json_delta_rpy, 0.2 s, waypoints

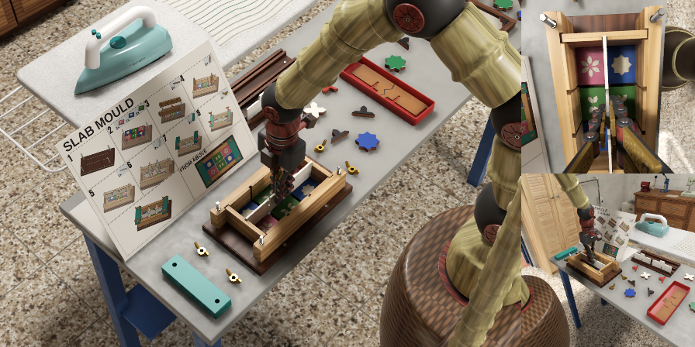R 488 75 911, 0 0 -100, -100 -1 0, 3. Base. Camera -156 816 2207, 43 -45 -78, -73 -69 0

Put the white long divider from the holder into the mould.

{"arm": {"position": {"x": -0.7, "y": -0.3, "z": -5.6}, "rotation": {"roll": 0.2, "pitch": -0.1, "yaw": -0.1}, "grip": 0.00}, "base": {"forward": 0.1, "left": 0.1, "turn_left": 0.0}}
